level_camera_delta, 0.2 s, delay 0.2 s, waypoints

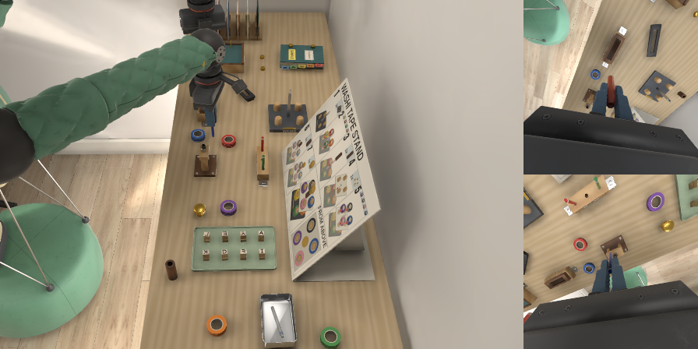R -113 802 928, 1 100 0, -21 0 -98, 6. L -141 730 1127, 0 100 0, 96 0 29, 13. Camera 973, 1 73 68, 100 -2 0

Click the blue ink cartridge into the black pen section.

R473508499500500501494 L500500500500500500487
